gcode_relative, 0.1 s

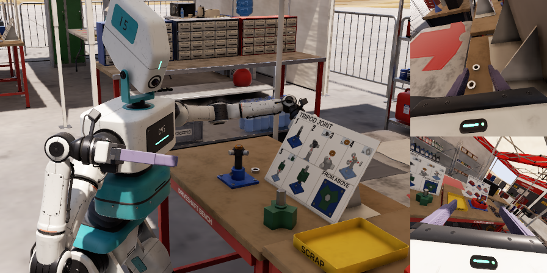R 338 -363 342, 94 30 -13, 33 -87 36, 128. L 613 504 107, 67 -50 -55, -62 -78 -4, 59. Base. Camera 759 -1324 743, -32 90 -31, 94 33 0

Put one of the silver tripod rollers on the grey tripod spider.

T2 G91 G1 X16.6 Y-6.5 Z-12.7 A-0.7 B0.2 C1.2 S58.7
